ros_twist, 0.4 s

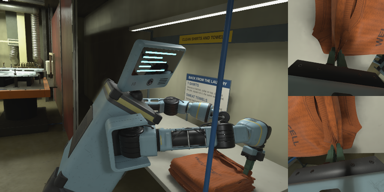R 640 -229 888, -25 -6 -97, 94 23 -25, 6. L 595 -12 888, -25 -6 -97, -96 -12 26, 8. Base. Camera -80 -925 1404, 26 95 -20, 97 -25 6

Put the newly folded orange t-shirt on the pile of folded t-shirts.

right_twist: {linear: {x: 0.001, y: 0.001, z: 0.008}, angular: {x: 0.00, y: 0.00, z: 0.00}}
right_gripper: {position: 0.005}
left_twist: {linear: {x: 0.003, y: -0.001, z: 0.009}, angular: {x: 0.00, y: 0.00, z: 0.00}}
left_gripper: {position: 0.005}
cmd_vel: {linear: {x: 0.000, y: 0.000}, angular: {z: 0.000}}
